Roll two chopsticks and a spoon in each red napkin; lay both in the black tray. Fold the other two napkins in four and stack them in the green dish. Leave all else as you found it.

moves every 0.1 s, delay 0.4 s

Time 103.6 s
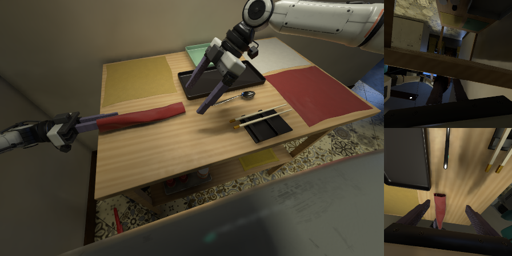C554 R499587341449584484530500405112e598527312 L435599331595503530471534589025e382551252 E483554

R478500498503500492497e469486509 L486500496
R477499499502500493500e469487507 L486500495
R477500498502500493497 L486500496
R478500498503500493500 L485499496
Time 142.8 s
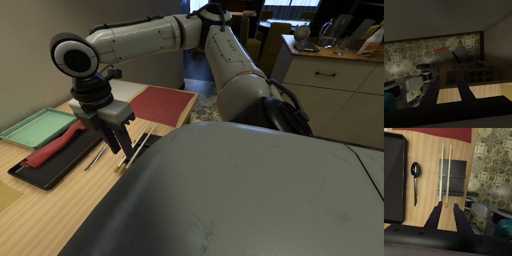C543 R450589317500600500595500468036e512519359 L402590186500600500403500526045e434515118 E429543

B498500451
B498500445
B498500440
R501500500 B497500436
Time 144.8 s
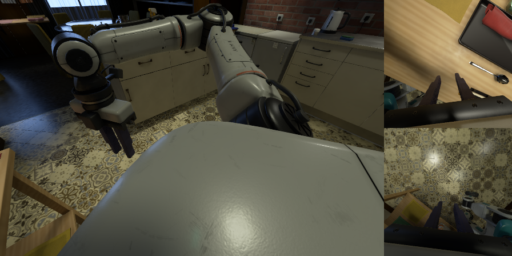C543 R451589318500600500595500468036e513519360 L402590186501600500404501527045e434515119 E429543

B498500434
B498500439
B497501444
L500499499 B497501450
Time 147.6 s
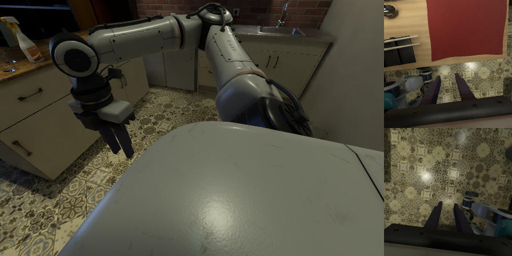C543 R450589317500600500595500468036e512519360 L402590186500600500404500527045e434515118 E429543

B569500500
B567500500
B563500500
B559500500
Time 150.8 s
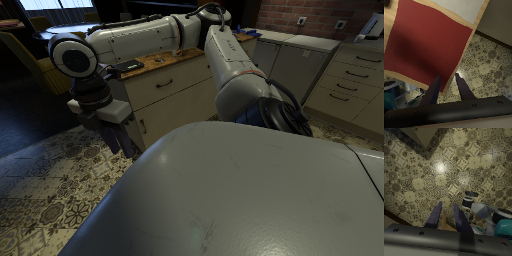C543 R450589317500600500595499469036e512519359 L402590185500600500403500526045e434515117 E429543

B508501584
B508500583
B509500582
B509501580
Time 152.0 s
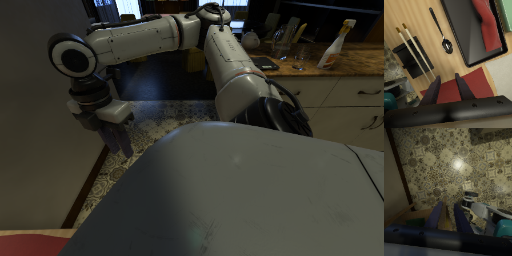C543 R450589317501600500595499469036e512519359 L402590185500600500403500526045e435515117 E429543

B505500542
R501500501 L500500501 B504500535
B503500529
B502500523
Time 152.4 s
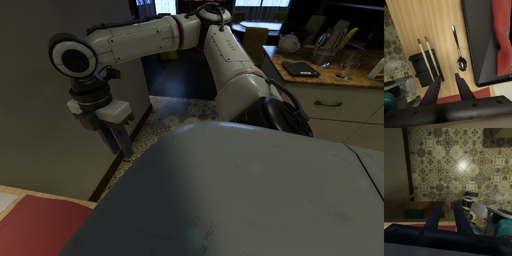C543 R450589317501600500595499469036e512519360 L402590185500600500403500526045e434515118 E429543

L500500501 B502500516
R500500501500501500500 L499500501 B501500509
hold
hold
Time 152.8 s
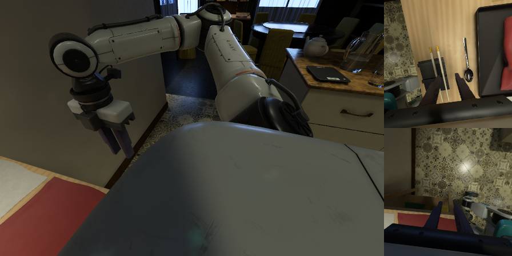C543 R450589317500600500595499469036e512519359 L402590185500600500403500526045e434515118 E429543

hold
E510501
E532504
E562508
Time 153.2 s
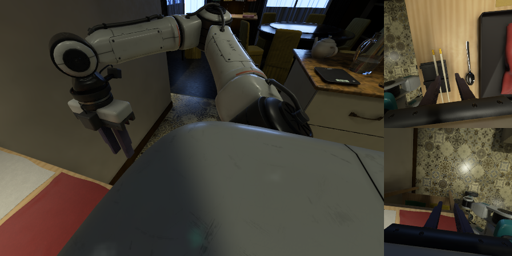C543 R450589317501600500595499468036e512519359 L402590186500600500403500526045e434515118 E429543

E593513
E621516
E642519
E655521
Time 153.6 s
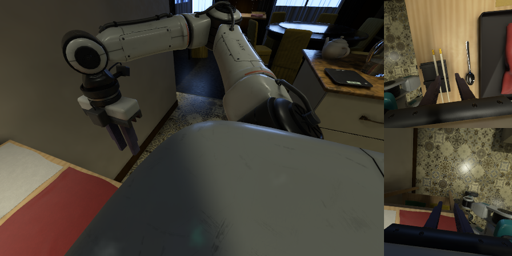C544 R460588323500600500591500458036e527518358 L398590197500600500407500536045e422515126 E435544

E659521
E654520
E639518
E617516
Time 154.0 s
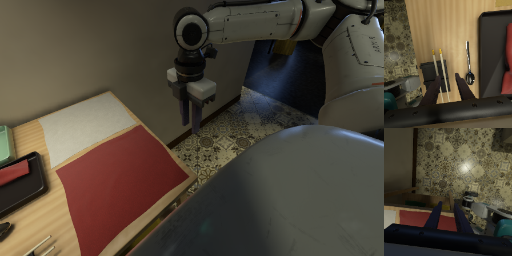C547 R508587331500600500561499421036e583517332 L394588249500600500434500575045e383514175 E463548

E588512
E555507
hold
hold
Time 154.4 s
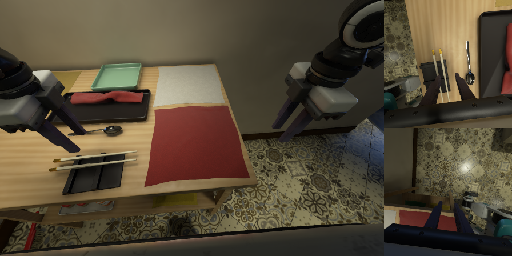C553 R572585303500600499494499400036e629515254 L432586315500600500500500600045e375512267 E503553

hold
hold
hold
hold
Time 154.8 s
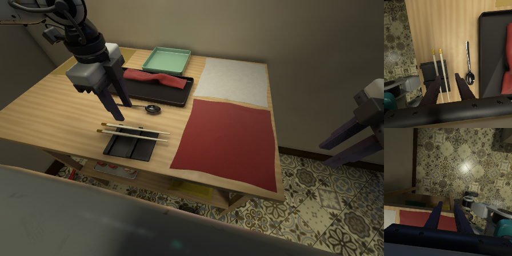C554 R584585289500600500476499403036e631515230 L449586327500600500518500598045e384511289 E514554

L499501499
L499503497
L498506495
L497508493500500500503
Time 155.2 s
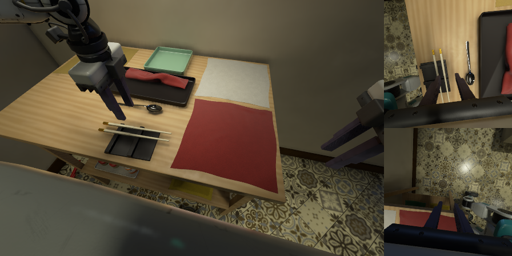C554 R584585289500600500475499403036e631515230 L449586327500600500519500598045e384511290 E514554

L497509492
L497510492500499500504
L497510492
L497510492
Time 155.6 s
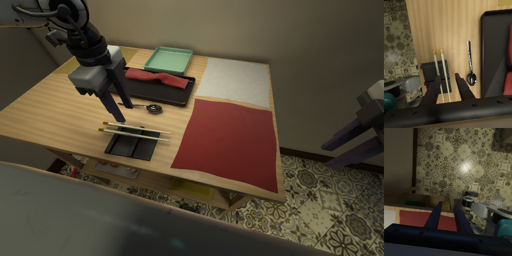C554 R584585289500600499475499403036e631515230 L449588325500600500519500598045e383513289 E514554

L498510494e495510498
L499511496e497510500
L499512498e499507501
L500513500
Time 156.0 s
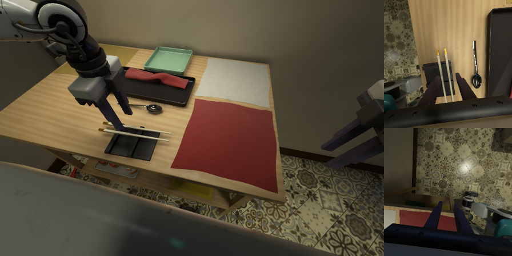C554 R584585289500600500475499403036e631515230 L447593321500600500518500598049e381515288 E514554

L500513500
L500511500
L500508500
L500505500
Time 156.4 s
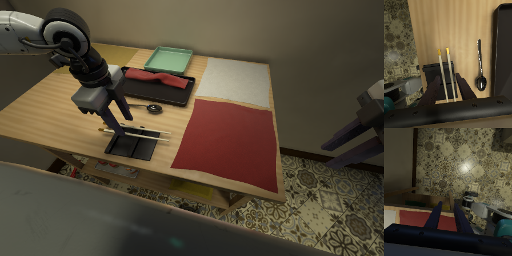C554 R584585289500600500475499403036e631515230 L447597320500600500518500598049e380518288 E514554

hold
L500501500
L500500500500500500491
hold
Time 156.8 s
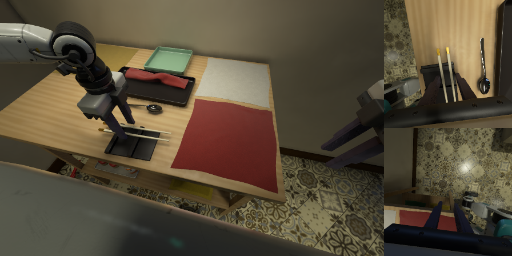C554 R584585289500600500475499403036e631515230 L447602320500600500518500598049e380520289 E514554

hold
hold
L500500500500500500492
hold
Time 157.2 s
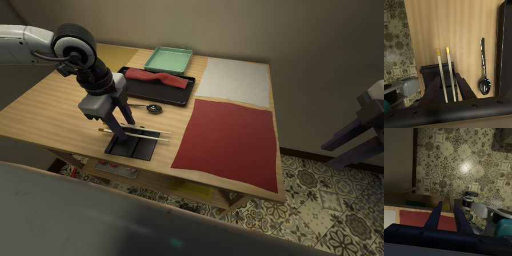C554 R584585289500600500475499403036e631515230 L447602320500600500518500598049e380520289 E514554

L500500500500500500492
hold
L500500500500500500493
hold
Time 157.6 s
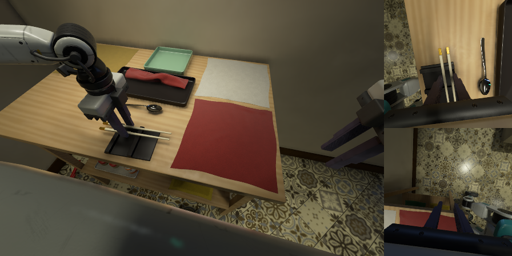C554 R584585289500600500475499403036e631515230 L447602320500600500518500598032e380520289 E514554

L500500500500500500493
hold
hold
hold
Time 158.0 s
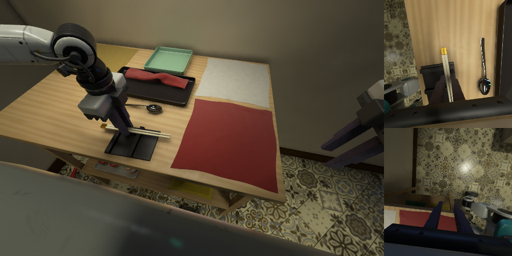C554 R584585289500600500475499403036e631515230 L447602320500600500518500598017e380520289 E514554

hold
L500500500500500500505
hold
hold
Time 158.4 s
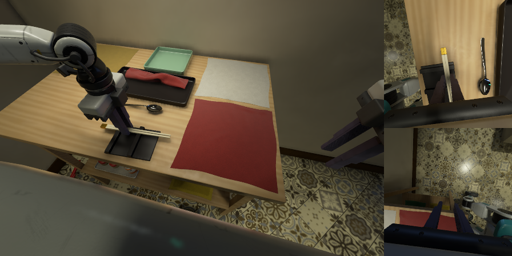C554 R584585289500600500475499403036e631515230 L447602320500600500518500598015e380520289 E514554

hold
hold
hold
hold
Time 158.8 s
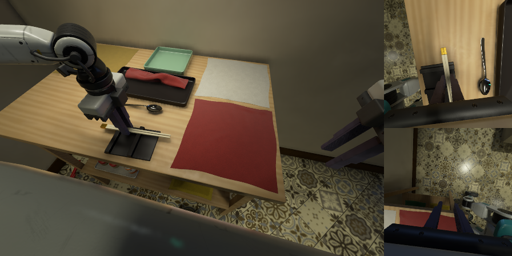C554 R584585289500600500475499403036e631515230 L447602320500600500518500598015e380520289 E514554

hold
hold
hold
hold
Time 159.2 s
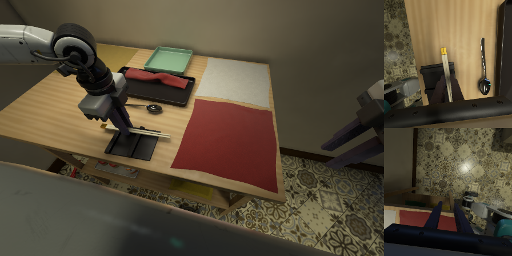C554 R584585289500600500475499403036e631515230 L447602320500600500518500598015e380520289 E514554

hold
hold
hold
hold
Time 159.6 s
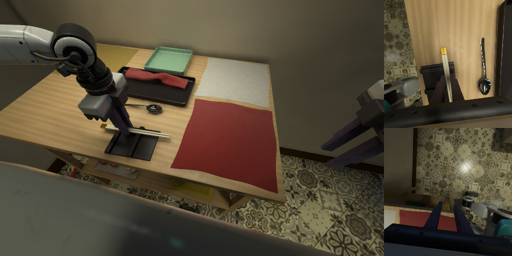C554 R584585289500600500475499403036e631515230 L447602320500600500518500598015e380520289 E514554

hold
hold
hold
hold
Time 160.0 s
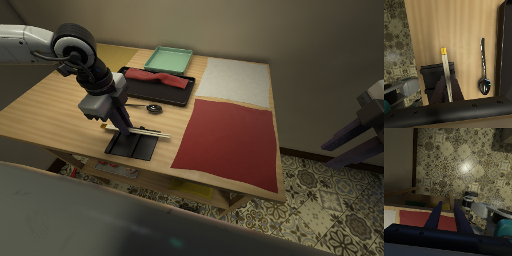C554 R584585289500600500475499403036e631515230 L447602320500600500518500598015e380520289 E514554

hold
hold
hold
hold
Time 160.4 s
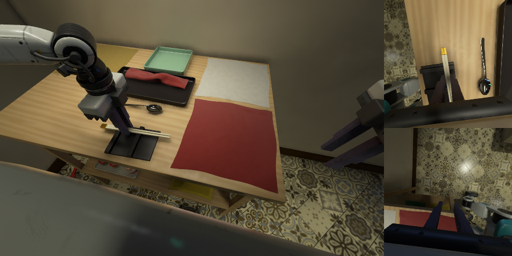C554 R584585289500600500475499403036e631515230 L447602320500600500518500598015e380520289 E514554

hold
hold
hold
hold
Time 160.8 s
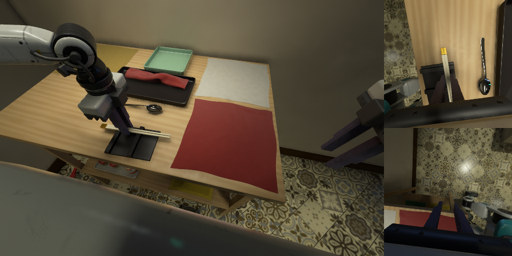C554 R584585289500600500475499403036e631515230 L447602320500600500518500598015e380520289 E514554

hold
hold
hold
hold
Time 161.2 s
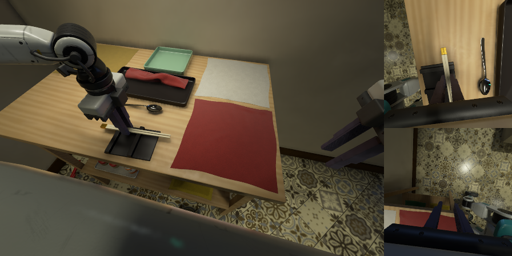C554 R584585289500600500475499403036e631515230 L447602320500600500518500598015e380520289 E514554

hold
hold
hold
hold
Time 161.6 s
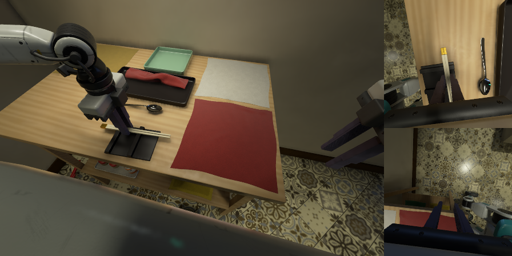C554 R584585289500600500475499403036e631515230 L447602320500600500518500598015e380520289 E514554

hold
hold
hold
hold
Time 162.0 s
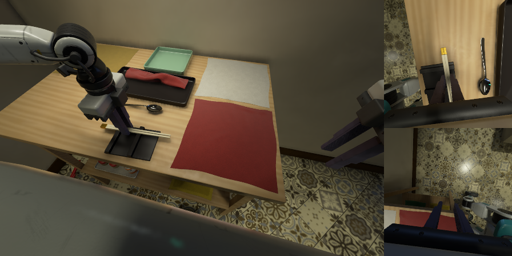C554 R584585289500600500475499403036e631515230 L447602320500600500518500598015e380520289 E514554

hold
hold
hold
hold
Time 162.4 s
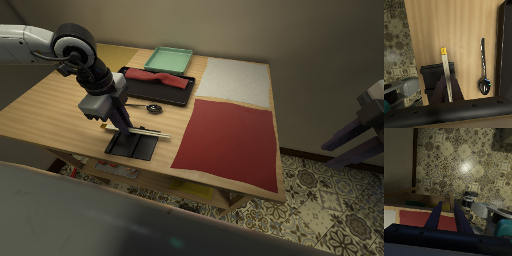C554 R584585289500600500475499403036e631515230 L447602320500600500518500598015e380520289 E514554

hold
hold
L500500500500500500490
hold
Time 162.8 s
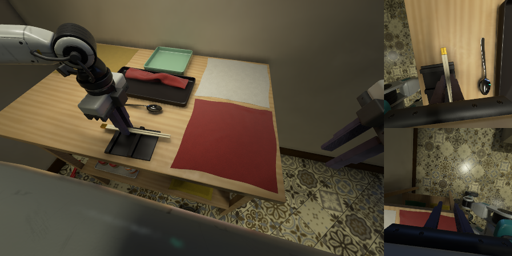C554 R584585289500600500475499403036e631515230 L447602320500600500518500598015e380520289 E514554

hold
hold
hold
hold
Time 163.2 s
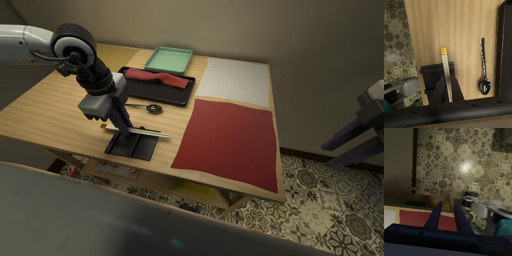C554 R584585289500600500475499403036e631515230 L447602320500600500518500598015e380520289 E514554

hold
hold
hold
hold
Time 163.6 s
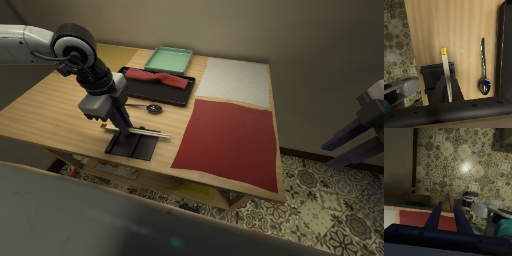C554 R584585289500600500475499403036e631515230 L447602320500600500518500598015e380520289 E514554

hold
hold
hold
hold
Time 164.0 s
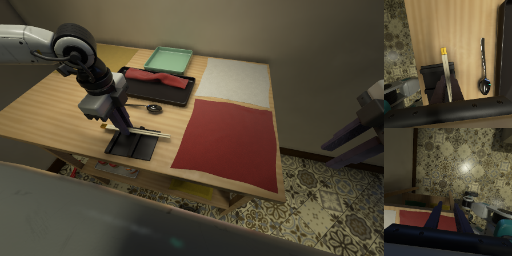C554 R584585289500600500475499403036e631515230 L447602320500600500518500598015e380520289 E514554

hold
hold
hold
hold
